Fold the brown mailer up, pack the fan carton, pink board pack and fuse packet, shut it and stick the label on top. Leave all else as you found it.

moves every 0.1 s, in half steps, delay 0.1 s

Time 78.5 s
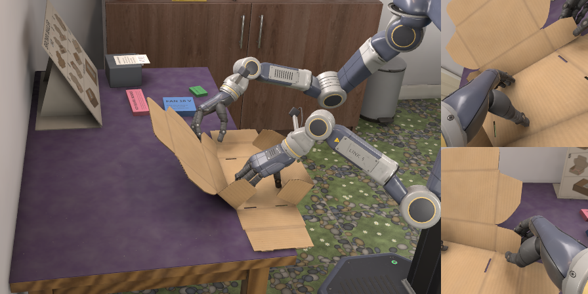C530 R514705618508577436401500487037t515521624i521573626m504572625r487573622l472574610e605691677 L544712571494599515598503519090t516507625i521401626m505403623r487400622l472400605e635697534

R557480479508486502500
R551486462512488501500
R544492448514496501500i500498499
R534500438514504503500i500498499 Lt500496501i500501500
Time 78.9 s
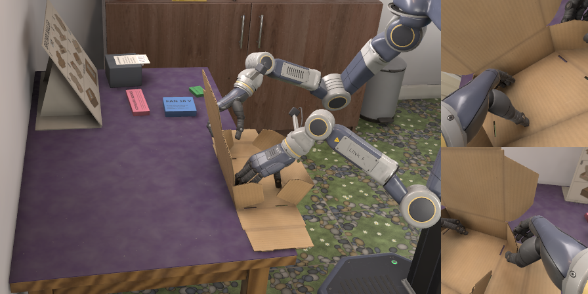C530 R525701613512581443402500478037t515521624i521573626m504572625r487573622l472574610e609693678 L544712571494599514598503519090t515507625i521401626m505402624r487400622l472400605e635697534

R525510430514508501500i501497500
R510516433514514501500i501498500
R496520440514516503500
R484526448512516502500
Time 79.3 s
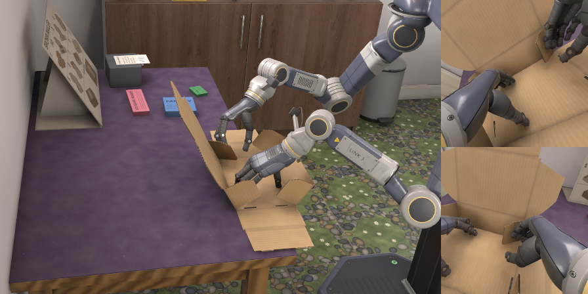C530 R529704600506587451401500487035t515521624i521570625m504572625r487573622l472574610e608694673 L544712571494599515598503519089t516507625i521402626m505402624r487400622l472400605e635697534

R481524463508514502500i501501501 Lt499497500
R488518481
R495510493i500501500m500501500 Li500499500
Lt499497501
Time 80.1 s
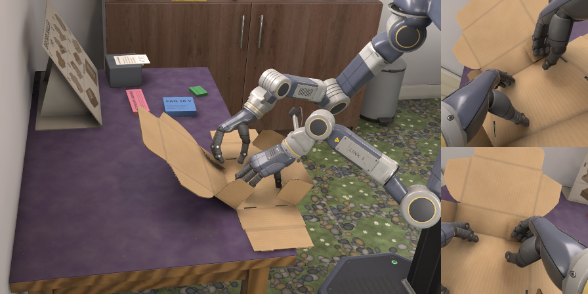C530 R526708594502589455400499495036t515521624i521572625m504572625r487573622l472574610e605693668 L544712571494599515598503519090t516507625i521401626m505402624r487400622l472400605e635697534

Lt500497501
R498504498
R496504497
Lt499498500
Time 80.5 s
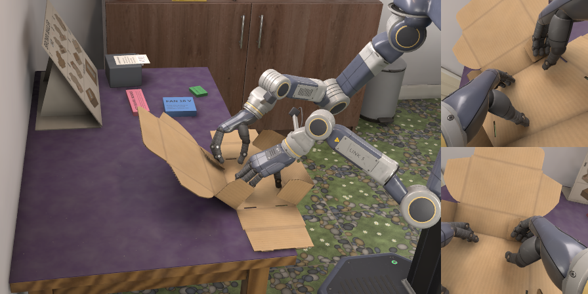C530 R526708593502589454400499495036t515521624i521572625m504572625r487573622l472574610e605693668 L544712571494599514598503519090t516507625i521401626m505402624r487400622l472400605e635697534

Rm500501501 Lt499496501i500501500
hold
R504496503 Lt499497501
R519478518e505500515 Li500499500
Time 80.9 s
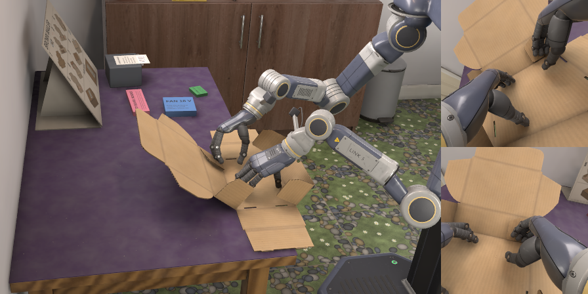C530 R526708594502589454400499495036t515521624i521572625m504572626r487573622l472574610e604693668 L544712571494599514598503519090t516507625i521402626m505402624r487400622l472400605e635697534

R531458535
R530440543
R520430539m500500499 Lt499496501i500501500
R510432529502494500500
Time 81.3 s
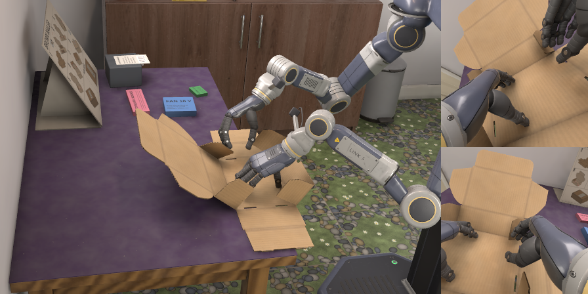C530 R532698601501589454400499495037t515521624i521572625m504573626r487573622l472574610e606694672 L544712571494599515598503519090t516507625i521401626m505402624r487400622l472400605e635697534

R502444521504488501500 Lt500495501m499499502
R494464511505478505500
R491482504507470508500 Lt499496501
R489494502506466509500
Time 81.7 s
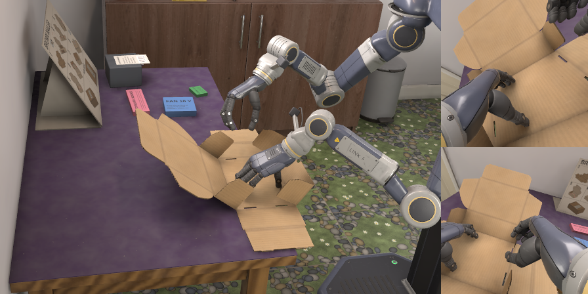C530 R532688605504590457402496483037t515521624i521572625m504573625r487573622l472574610e602690675 L544712571494599515598503519090t516507625i521402626m505402624r487400622l472400605e635697534

R492498500506466509500 Lt499497501i500499500
R492500498506466509500e485482515
R490500498508466510500
R490500498508466510500 Lt499496501i500501500
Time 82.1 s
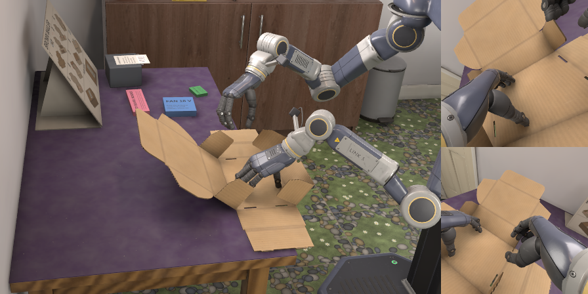C530 R530687605508593464410491458037t515521624i521572625m504573625r487573622l472574610e599686678 L544712571494599515598504519090t516507625i521401626m505402624r487400622l472400605e635697534

R492500498506466509500
R492500498506466509500
R492498498508466512500
R493498496508464510500
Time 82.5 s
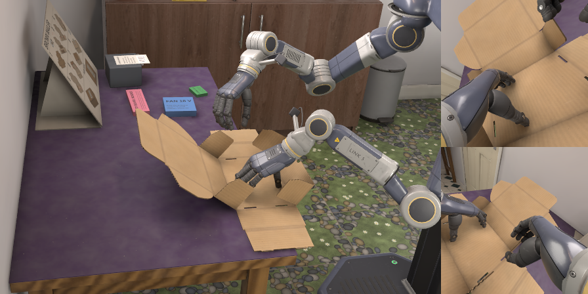C530 R529687605509595471425488435037t515521624i521572625m504573625r487573622l472574610e595682679 L544712571494599514598503519090t516507625i521402626m505402624r487400622l472400605e635697534

R492500498506464509500
R492500498506466509500 Li500499500
R492500498506466509500 Lt499497501
R492500498508466510500
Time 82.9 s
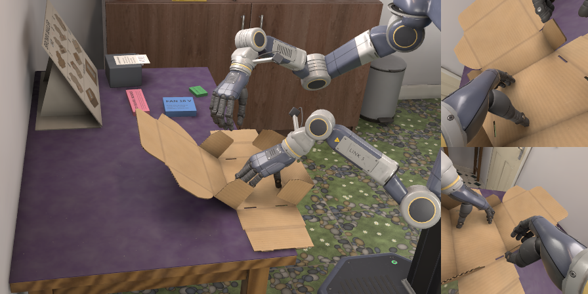C530 R527687606509597479446487417037t515521624i521572625m504573625r487573622l472574610e591677678 L544712571494599514598503519090t515507625i521401626m505402624r487400622l472400605e635697534

R492500498508466510500
R492500498508466510500 Lt500496501i500501500
R492500498506466509500e479470494
R492500498506466509500
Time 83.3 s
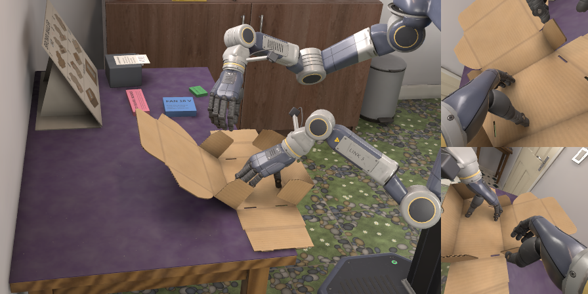C530 R525687606506599487470489405037t515521624i521572625m504573625r487573622l472574610e586672676 L544712571494599514598503519090t516507625i521402626m505402624r487400622l472400605e635697534

R494500499508466510500
R495500497508466510500
R492500498506466509500 Li500499500
R492500498506466509500 Lt499497501
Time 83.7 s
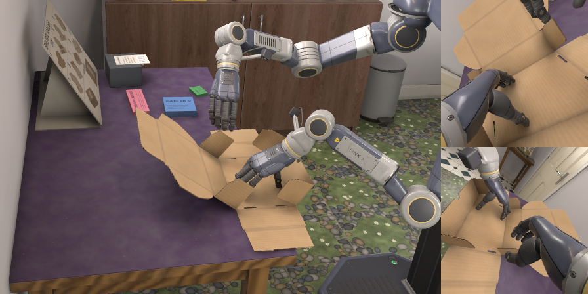C530 R524687606501600493496493400037t515521624i521572625m504573625r487573622l472574610e581666674 L544712571494599514598503519090t516507625i521402626m505402624r487400622l472400605e635697534

R494500499508466510500
R494500499508466512500
R492500498506468509500
R496500499505480505500
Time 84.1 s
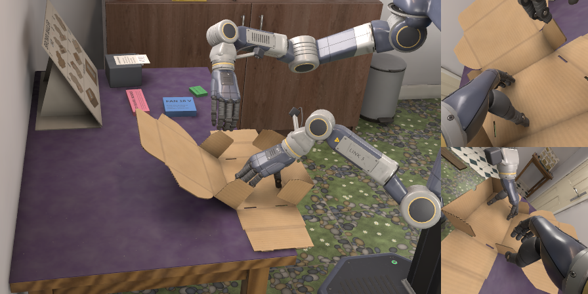C530 R522687606494600497522499403037t515521624i521572625m504573625r487573622l472574610e578660669 L544712571494599514598503519090t516507625i521401626m505402624r487400622l472400605e635697534

Lt499496501
hold
hold
R495522497500506500500 Li500501500
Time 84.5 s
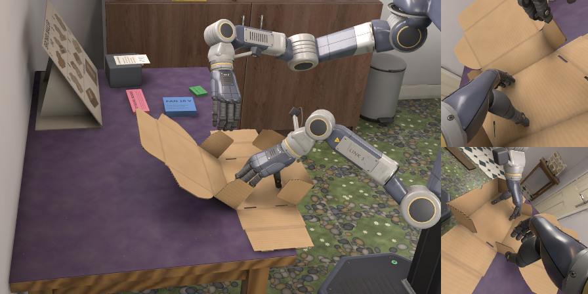C530 R522686606493600499528501404037t515521624i521572625m504573625r487573622l472574610e577658667 L544712571494599514598504519090t516507625i521401626m505402624r487400622l472400605e635697534

R491544494500508500500
R493550494500506500500 Lt499496501
R496548497
R498546498
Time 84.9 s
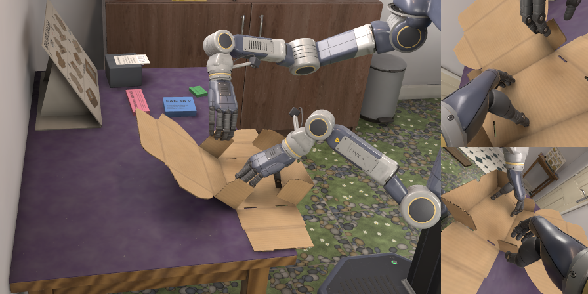C530 R520695605493600499524500403037t515521624i521572625m504573625r487573622l472574610e578661667 L544712571494599514598504519090t516507625i521402626m505402624r487400622l472400605e635697534

R500542498e506512501
R500526498 Li500499500
Lt499497501
hold
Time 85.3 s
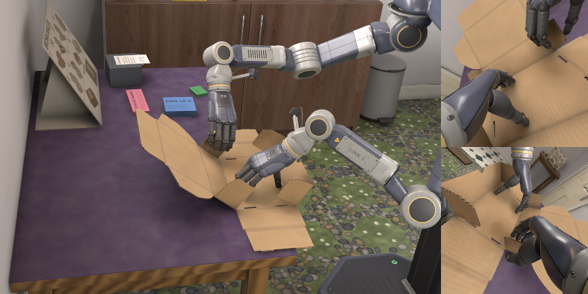C530 R521702605493600499524501403037t515521624i521572625m504573625r487573622l472574610e579664667 L544712571494599515598504519090t516507625i521401626m505402624r487400622l472400605e636697534

hold
Lt499496501i500501500
L500500500500500500500
hold
R500500500
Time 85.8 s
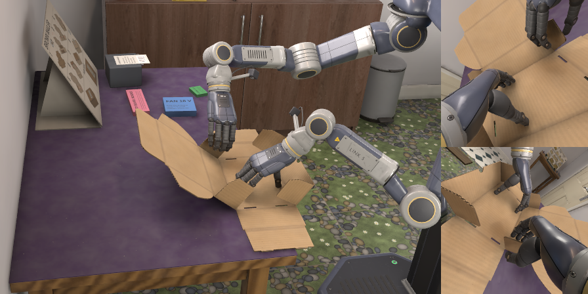C530 R520702605493600499524500403037t515521624i521572625m504573625r487573622l472574610e579664667 L544712571493599514598504519088t515505625i521402626m504401625r487400622l472400605e636697534

Lt500497500
hold
L502504498
hold
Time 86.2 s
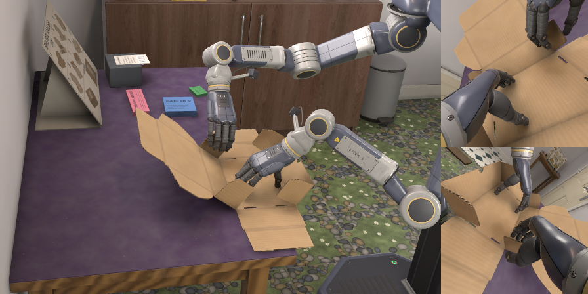C530 R520702605493600499524501403037t515521624i521572625m504573625r487573622l472574610e579664667 L544712571493599514598504519089t515505625i521402626m504401625r487400622l472400605e636697534

L502500500500500500500
hold
hold
hold
L502498500
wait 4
R502498500500498500500t500505500i500496500m500496500r500494500l500496500
R502500502 Lt500501500i500498500m500499500r500499500l500499500
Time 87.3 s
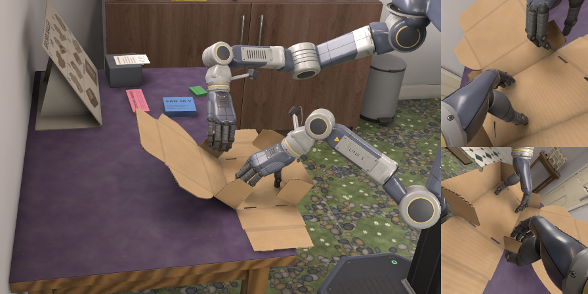C530 R520702605493600499524500403037t515521624i521572625m504573625r487573622l472574610e579664667 L544711571494599514598504519087t515503625i521402626m504401626r487400622l472400605e636697534

R502500502500498500500t500505500i500496500m500496500r500494500l500495500 Lt500504500i500497500m500498500l500499499
R502500502500498500500t500504500i500496500m500496500r500494500l500495500 Lt500505500i500497500m500497500r500498500
R502498500500498500500t500504500i500496500m500496500r500494500l500494500
R504498503500498500500t500504500i500496500m500496500r500494500l501494500 Ll499497498
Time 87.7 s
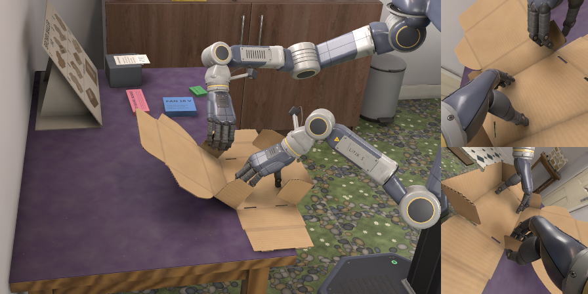C530 R520702605493600499526500403026t515527624i521567625m504568625r487565622l472569610e579663667 L544711571493599514598504519093t515507625i521399626m504399626r487398622l473402606e636697534

R504498503500496500500t500504500i500496500m500495500r500494500l501494500
R502500502t500504500i500496500m500496500r500494500l500494500
R502500500500498500500t500505500i500496500m500495500r500494500l500494500
R504500503499498504500t500505500i500495500m500495500r500494500l500494500
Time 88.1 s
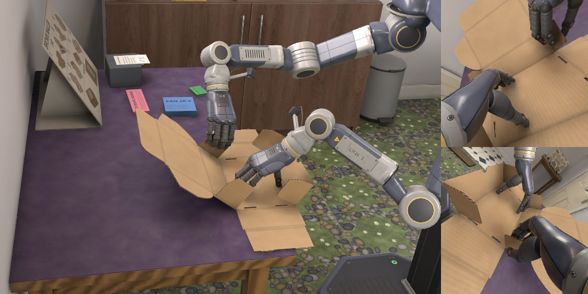C530 R520702606493600498528500404015t515532624i521562625m504562625r487557622l473561610e579663666 L544711571493599514598504519094t515508624i521400626m504398626r487398622l473402606e636697534

R512502502497500516500t499505500i500495500m500495500l500494500
R520506502494504529500t499505500i500495500m500495500
R527508499493506535500t500505500i500495500m500495500
R527510499491506535500t500500499i500495500m500495500
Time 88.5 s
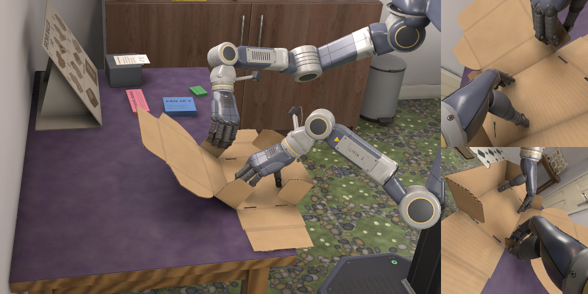C530 R521703606482598496527501404004t515537625i521556625m504556625r487552622l472553610e583669672 L544711571493599514598504519094t515508624i521400626m504398626r487398622l473402606e636697534

R527514498491506535500t501507498i500497499m500499500r500497499l500499500
R529518498491508533500t502519493i499493496m500498498r501496498
R527524496492510521500t504530487i499489494m501496497r501495498
R526530495493510505500t505530485i499486493m501494496
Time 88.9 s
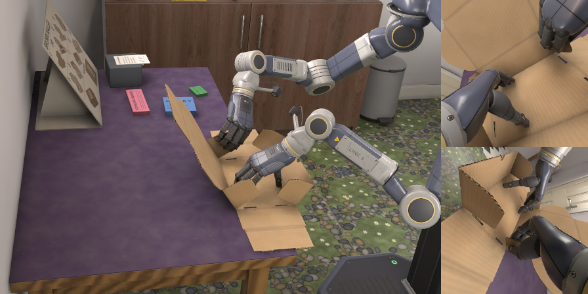C530 R526705606456590491522501402000t514539624i521553625m504553625r487552622l472552610e596683679 L544711571493599514598504519094t515508624i521400626m504398626r487398622l473402606e636697534

R520536494496508497500i499484493m501493496l501498499
R513540497498504498500t504527487i498482492r501495497e520516500 L500496500500500498500
R509542498498502498500m500493497r501495498 L504476501502500492500
R506542499r501497499 L506450501
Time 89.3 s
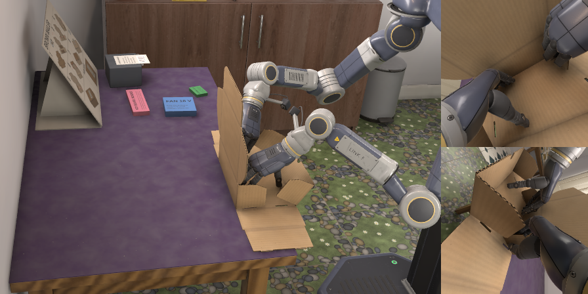C530 R529710605452587490516498401000t517542624i527555626m505553624r488550621l473551609e604689679 L544711571494599514598503519094t515508624i521400626m504398626r487398622l473402606e635696534

R504544501t502530485i491487494 L504424501
R504544501 L500412500
Ri495486494r500497498 L503416484501498504500
L511426466504500511500
